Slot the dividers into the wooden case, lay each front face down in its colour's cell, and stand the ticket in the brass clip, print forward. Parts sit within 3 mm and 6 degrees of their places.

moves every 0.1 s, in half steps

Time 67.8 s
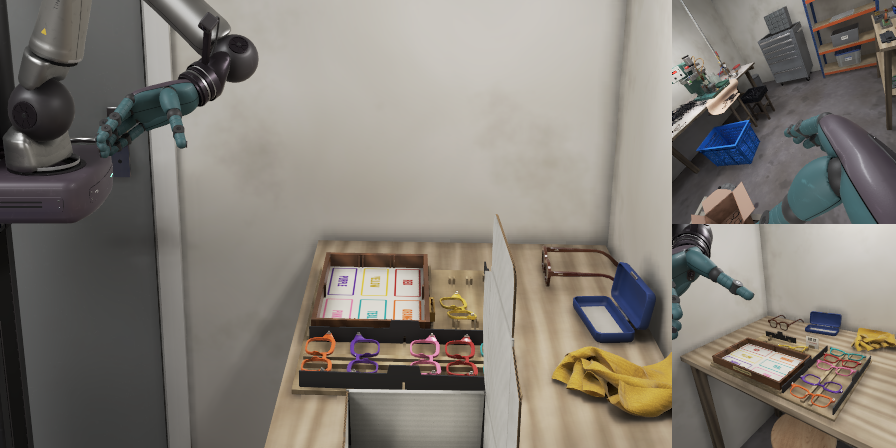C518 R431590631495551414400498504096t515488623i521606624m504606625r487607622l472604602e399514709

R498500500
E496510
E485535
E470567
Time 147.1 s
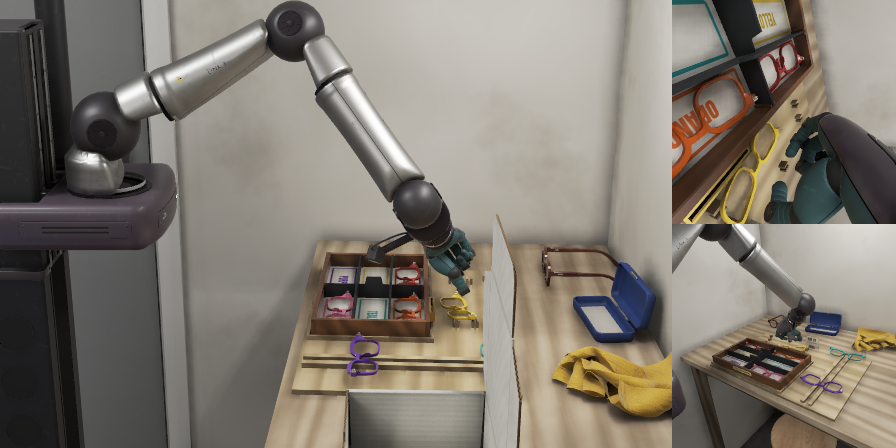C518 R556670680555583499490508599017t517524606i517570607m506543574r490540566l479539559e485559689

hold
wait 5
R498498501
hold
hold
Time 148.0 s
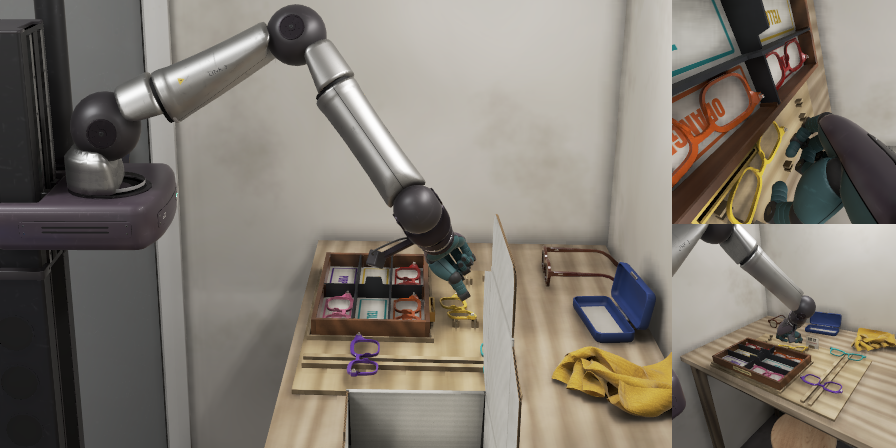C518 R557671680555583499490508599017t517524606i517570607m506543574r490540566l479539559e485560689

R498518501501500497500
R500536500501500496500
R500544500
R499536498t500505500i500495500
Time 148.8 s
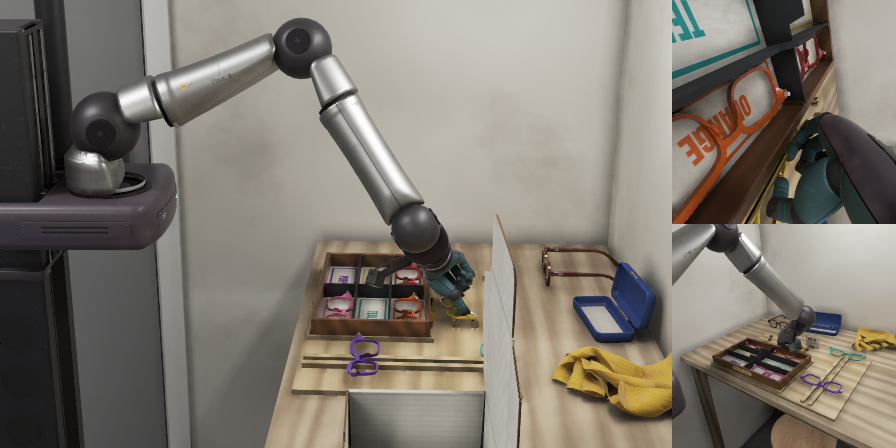C518 R557679680557582499491508599010t517529606i518564608m506543574r490540566l479539559e487565687

Rt500496500
Rt501500500i500499499
Rt501504499i500498498m500500498r500501498l500500499
Rm500500497r500500497l500500497
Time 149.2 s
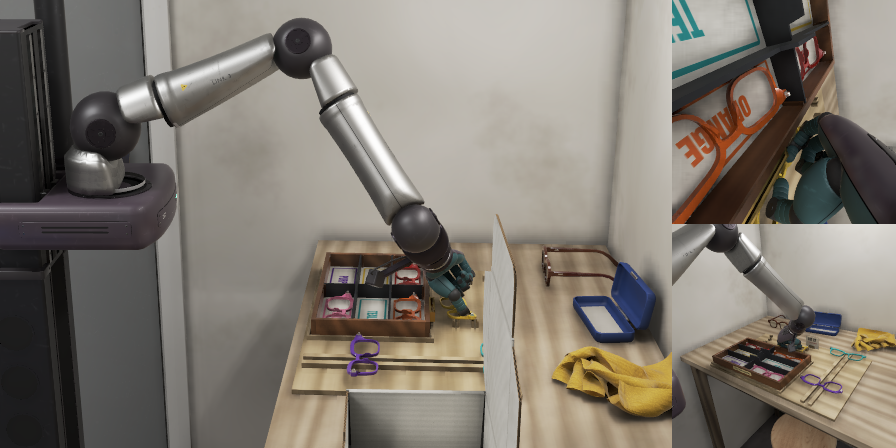C518 R557679680557582499491508599010t517528606i518563607m506543573r490540565l479539559e487565687

R497490499t501504499i501496499
R498472501i501495498m500500497r500500497
R498444501t500504499i501494498m500500497r500500497l501501498
R497412499t500505498i501493497m500500497l501501498
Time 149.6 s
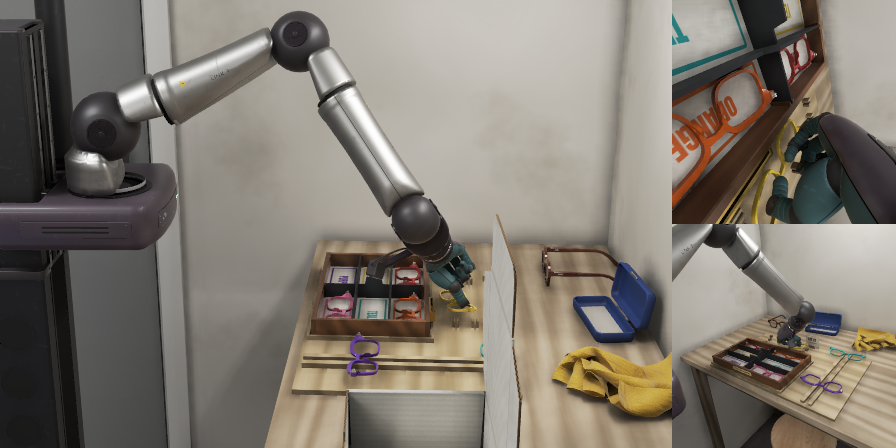C518 R557673680557582499490508599009t518529607i518563608m506544569r490540561l479540556e486562688

R481406512502502499500t500504499i501494498m500500497r500500497l501501498
R456418539504504499500t500502499i501496499m500500497r500501498l500500498e455424537
R428446565506508500500m500501498l500501498
R410468581508512499500r500502499l500500499
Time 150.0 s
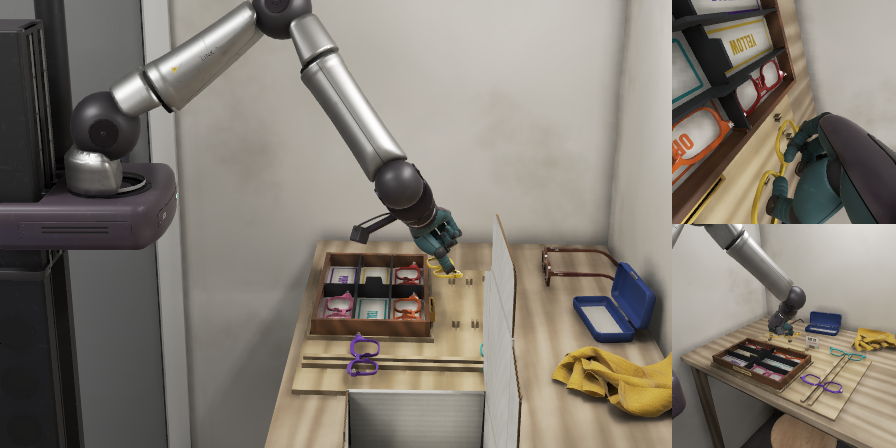C518 R549661687557582499494505600009t518529607i518563608m506544566r490541559l479541553e479550693

R403486585508514499500r500501500
R401498586510516497500
R407504582510514497500
R413510576508514499500t499502498l500500501
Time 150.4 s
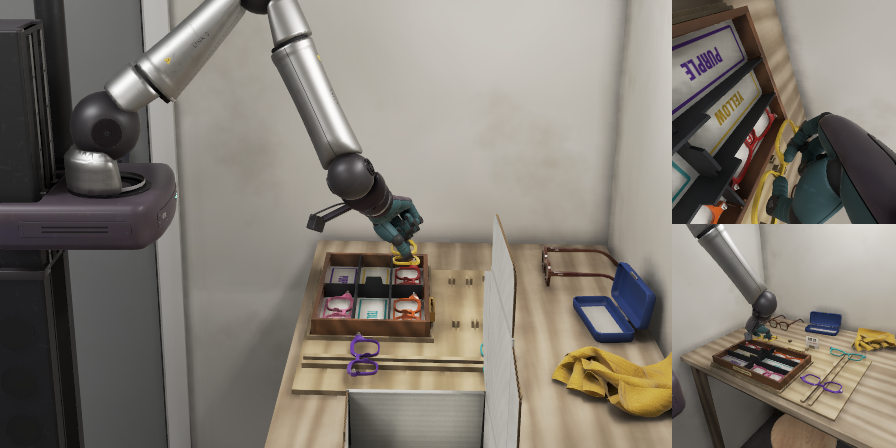C518 R533660702559581499503500600009t518529607i518563608m506544566r490542559l479540553e471540699

R426516565506510500500m500500501
R439522553504506501500
R455526537
R469528522502502499500
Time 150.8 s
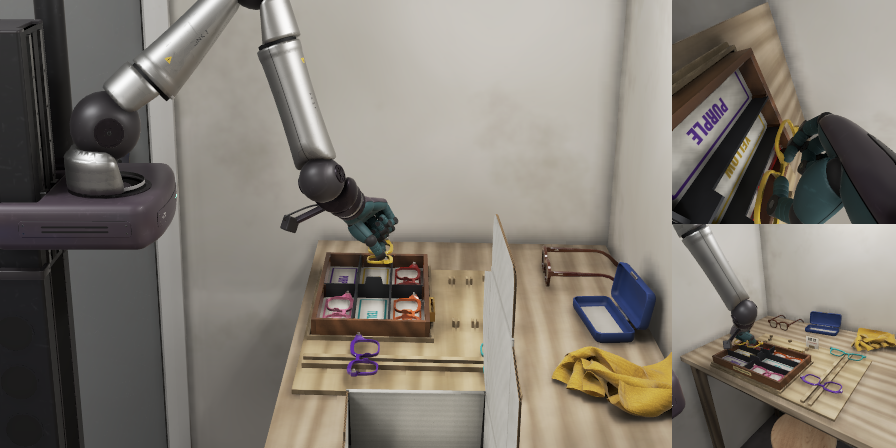C518 R524664710558581498506498600009t517530607i518563609m506544567r490542559l478540554e468539703

R483524512
hold
hold
hold
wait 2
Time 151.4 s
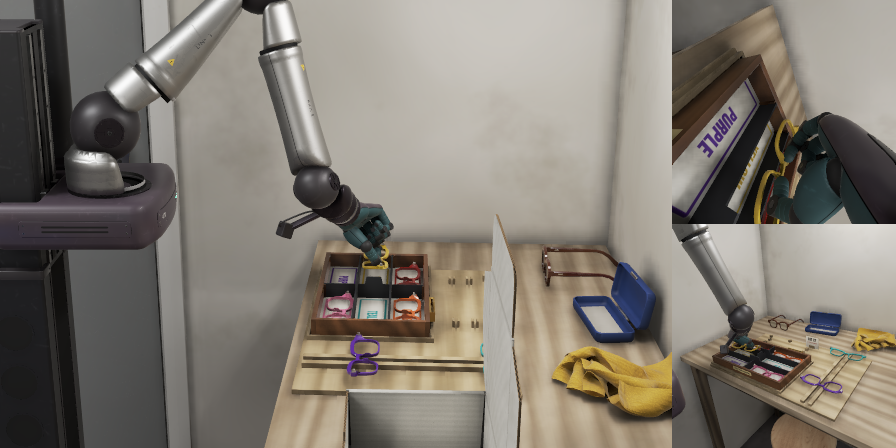C518 R523667712558581498507497600009t517530607i518563609m506544567r490542559l478540554e470541704

R499510498504500501500
R499522498507500502500
R499532498509500503500
R499536498509500503500
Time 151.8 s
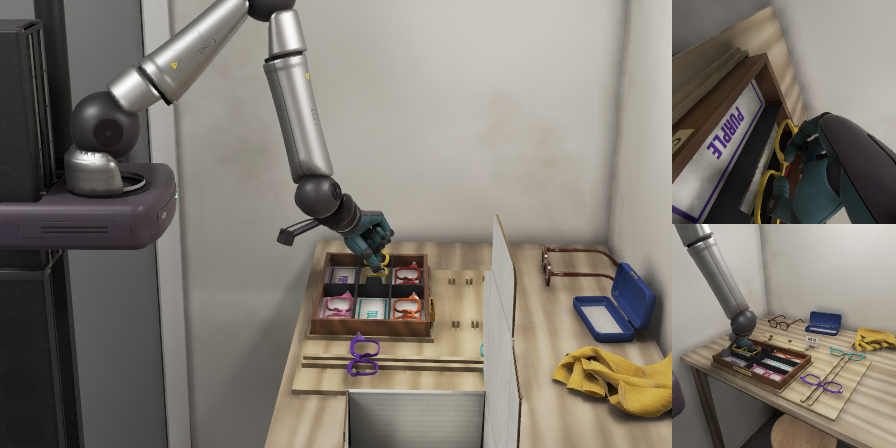C518 R523670712557582501507494600009t517530607i518563609m506544567r490542559l478540554e473544703

R499536498
R497532497
R497526499
R497518499
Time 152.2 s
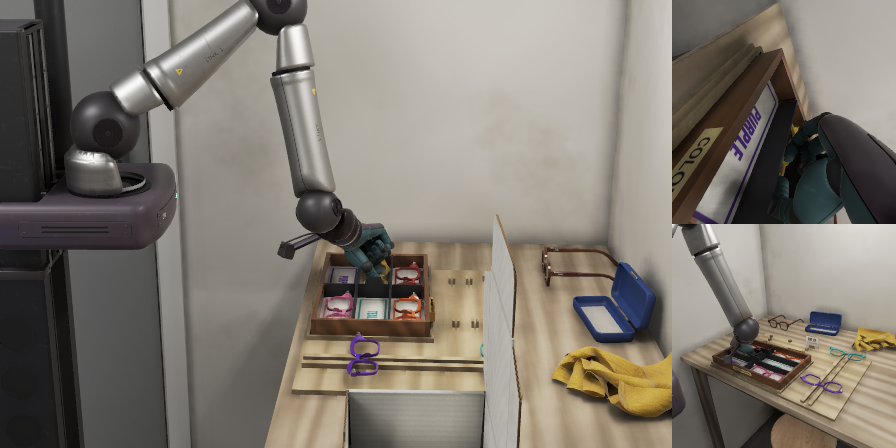C518 R523676712557582503507492599009t517530607i518563609m506544567r490542559l478540554e477550702

R497510499
hold
hold
hold
Rt500501500i500498499
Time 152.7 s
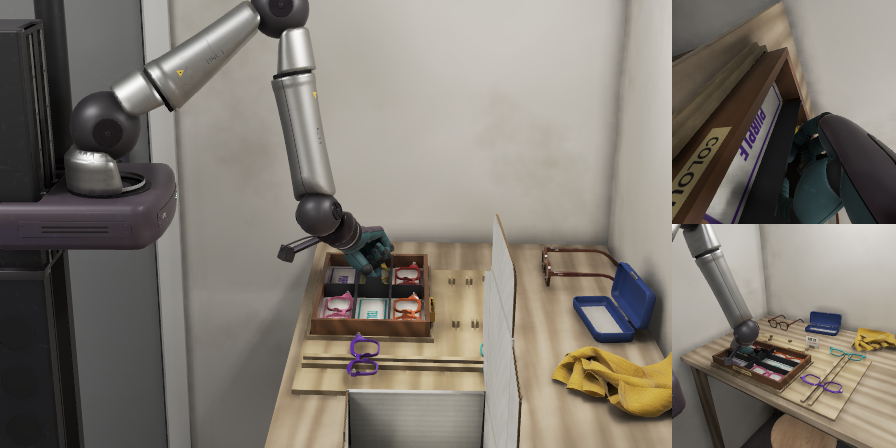C518 R523677712557582503507492599009t517530607i518563609m506544567r490542559l478540554e478551702

R499498498t501500500i500499500
Rt500498500i500502500
Rt500495500i500505500
Rt499493501i499507499m500500502r500500502l500500501
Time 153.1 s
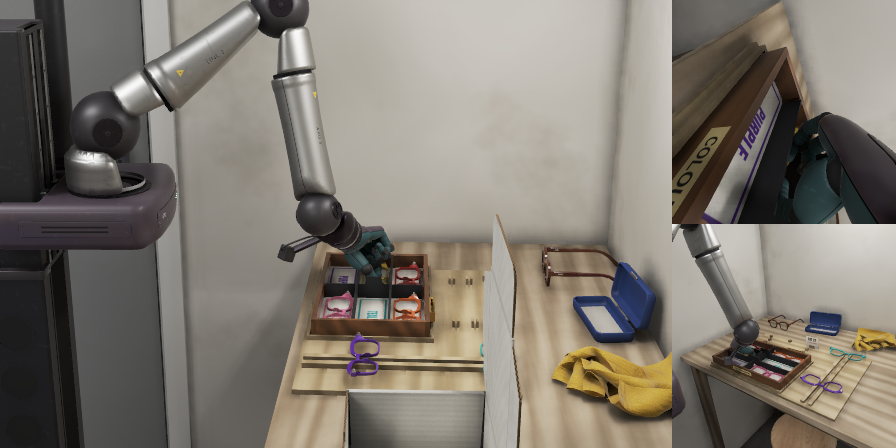C518 R523677712557582503507492599012t517528606i518565609m506544567r490542559l478540554e478551702

Rt499495500m500499504r500499504l501499503
Rt500497500i499502499m500499505r500499505l500499504
Rm500499505r500499504l500499504
R497488499t501501500m500500503l500500502
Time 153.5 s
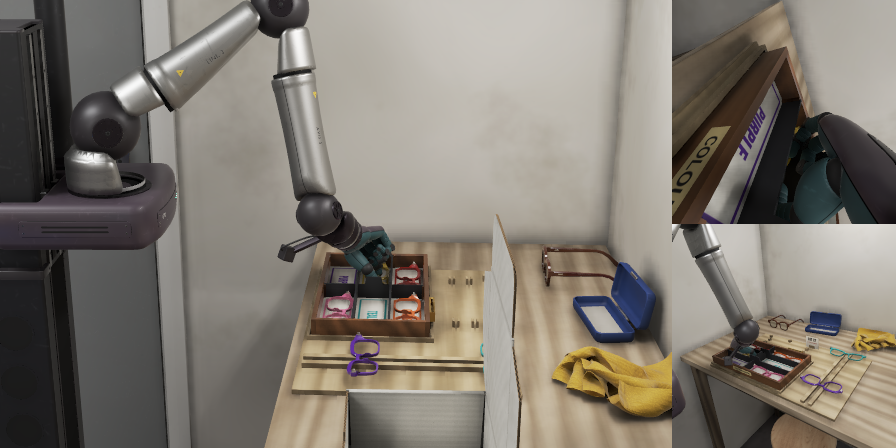C518 R523677712557582503507492599018t517523607i517569608m506543572r490541564l478539558e478551702

R497466499m500500502r500500502l501500501
R505440488l501500501
R513422469t500501500e462442485
R527424441e471452474
